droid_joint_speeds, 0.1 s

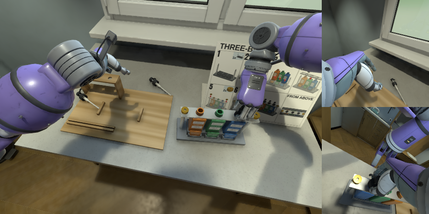R joints 114 44 -112 79 122 -95 -134, 436 -249 162, 0 -1 -100, -97 26 0, 25, tips 15 26 124, 24 66 125, 6 66 125, -10 40 59. L joints 58 44 -39 126 17 -87 108, 541 156 244, 44 -45 -78, -71 -70 0, 26, tips 15 -18 125, 15 -75 125, 6 -43 74, -10 -40 66. Torso joints 456. Base. Head 3 54. Camera 148 4 572, 58 3 -81, 5 -100 0

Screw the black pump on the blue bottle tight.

[0.05, 0.53, -0.07, 0.29, 0.47, 0.92, 1.31, 0.90, 0.000, 0.000, 0.000, 0.000, 0.000, 0.000, 0.000, 0.000, 0.000, 0.000, 0.000, 0.000, -0.01, 0.00, 0.00, -0.01, 0.00, 0.01, 0.00, 0.72, 0.000, 0.000, 0.000, 0.000, 0.000, 0.000, 0.000, 0.000, 0.000, 0.000, 0.000, 0.000, 0.001, 0.000, 0.000, 0.00, 0.00, 0.00]
